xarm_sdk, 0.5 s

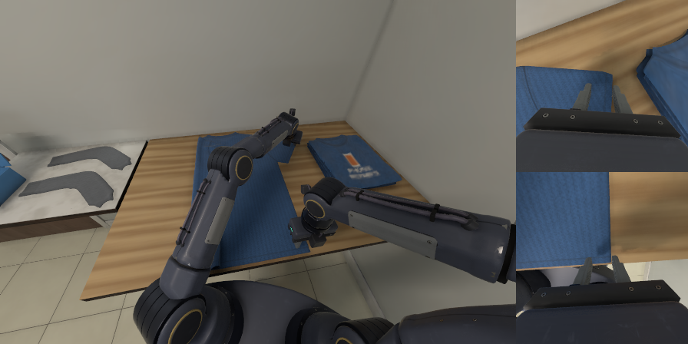R 278 -88 42, 0 0 -100, 35 -94 0, 36. L 769 -24 43, 60 -14 -79, -22 -98 0, 39. Base. Head 10 46. Camera 52 13 555, 68 12 -72, 17 -99 0
right.set_servo_cartesian([278.4, -87.8, 41.6, 179.8, -0.1, 20.4])
right.set_gripper_position(281)
left.set_servo_cartesian([769.1, -23.7, 43.2, 179.9, -38.1, -12.5])
left.set_gripper_position(300)
base.move(0.0, 0.0, 0.0)
head.move(9.9, 45.9)

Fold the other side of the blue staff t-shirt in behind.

right.set_servo_cartesian([273.8, -85.6, 27.4, 179.8, -0.1, 20.4])
left.set_servo_cartesian([781.4, -26.1, 30.1, 179.8, -38.1, -12.5])
